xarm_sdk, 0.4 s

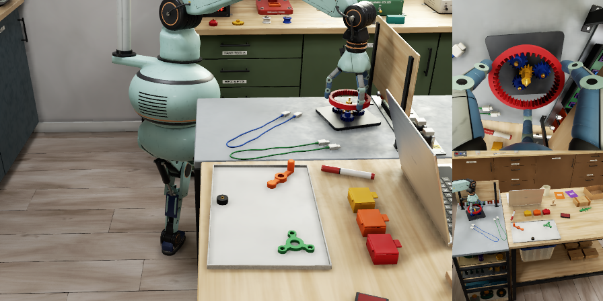R -177 -665 952, -1 0 -100, 11 -99 0, 119, tips 0 -69 147, 58 32 147, -58 33 147. Base. Camera -1751 -966 1621, 80 37 -48, 42 -91 0
arm.set_servo_cartesian([-177.0, -665.0, 952.1, 179.9, 0.4, 6.3])
arm.set_gripper_position(711)
arm.move_thumb(0.0, -69.4, 147.2)
arm.move_index(57.7, 32.3, 146.7)
arm.move_middle(-57.8, 33.2, 146.8)
base.move(0.0, 0.0, 0.0)

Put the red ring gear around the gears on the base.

arm.set_servo_cartesian([-176.9, -664.9, 923.5, 179.8, 0.4, 6.3])
arm.set_gripper_position(622)
arm.move_thumb(0.0, -52.9, 148.8)
arm.move_index(34.2, 19.8, 146.8)
arm.move_middle(-34.3, 21.9, 146.8)
base.move(-0.1, 0.1, 0.0)
